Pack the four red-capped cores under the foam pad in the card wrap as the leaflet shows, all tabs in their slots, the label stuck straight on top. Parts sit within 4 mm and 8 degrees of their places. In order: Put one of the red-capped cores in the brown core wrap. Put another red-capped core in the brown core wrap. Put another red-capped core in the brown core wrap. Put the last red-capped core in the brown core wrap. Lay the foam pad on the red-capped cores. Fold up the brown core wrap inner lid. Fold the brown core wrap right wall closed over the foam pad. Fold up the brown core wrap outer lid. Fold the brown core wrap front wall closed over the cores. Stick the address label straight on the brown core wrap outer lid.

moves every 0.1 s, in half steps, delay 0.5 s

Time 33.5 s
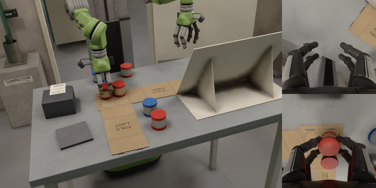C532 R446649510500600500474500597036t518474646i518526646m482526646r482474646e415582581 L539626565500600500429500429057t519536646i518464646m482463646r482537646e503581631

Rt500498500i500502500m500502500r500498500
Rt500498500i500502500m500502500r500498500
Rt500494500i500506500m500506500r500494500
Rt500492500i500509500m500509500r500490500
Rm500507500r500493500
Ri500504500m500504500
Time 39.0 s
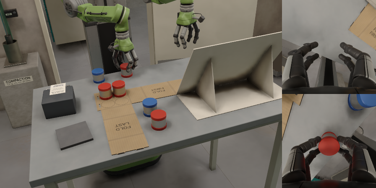C532 R466650559500600500422500562040t519473646i518528646m482529646r482471647e407585608 L539626565500600500429500429057t519536646i518464646m482463646r482537646e503580631

hold
hold
hold
R498464501
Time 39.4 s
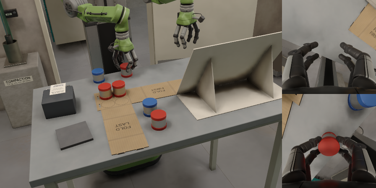C532 R466650559500600500422500562035t519474646i518526645m482526645r482474646e407585608 L539626565500600500429500429057t519536646i518464646m482463646r482537646e503580631

R498432497499496498500
R493412480497486500500
R487412458498476501500
R481426432501472502500
R476448411501470502500
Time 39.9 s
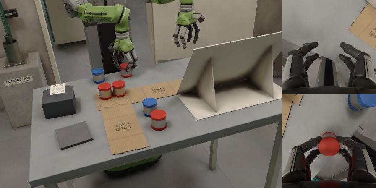C532 R466649559500600500422500562035t519475646i518526645m482526646r482474646e407585608 L539626565500600500429500429057t519536646i518464646m482463646r482537646e503580631

R472466399501470502500
R471476398500470500500
R471484398498472501500
R471490398497470500500
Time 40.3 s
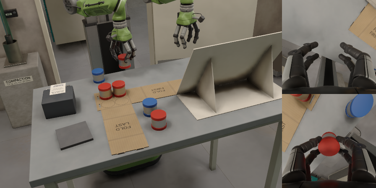C532 R465634554500600499416501555035t519475646i518526645m482526646r482474646e408580607 L539626565500600500429500429057t519536646i518464646m482463646r482537646e503580631

R470494396497470500500
R469498397497470500500
R471504398497470500500
R473510404497472500500
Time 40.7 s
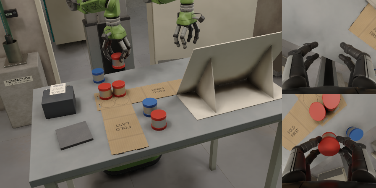C532 R459627532500600501406500533035t519475646i518526645m482526646r482474646e415573592 L539626565500600500429500429057t519536646i518464646m482463646r482537646e503580631

R480522423497476500500
R486530449497480500500
R491522477
R497506495497496500500
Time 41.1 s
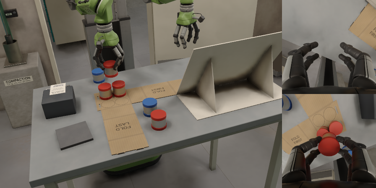C532 R454626513500600501401500515035t519475646i518526645m482526646r482474646e418570581 L539626565500600500429500429057t519536646i518464646m482463646r482537646e503580631

hold
hold
hold
hold
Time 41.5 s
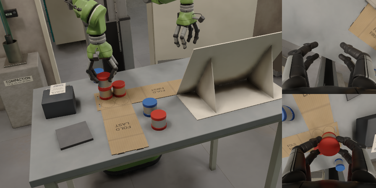C532 R449632495500600501400500496035t519475646i518526645m482526646r482474646e420566567 L539626564500600500429500429057t519536646i518464646m482463646r482537646e503580631

R500498500
hold
hold
R500496503
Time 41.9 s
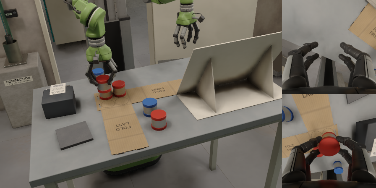C532 R449632495500600500400500495035t519475646i518526645m482526646r482474646e420567567 L539626565500600500429500429057t519536646i518464646m482463646r482537646e503580631

hold
hold
R501518502
R501540502
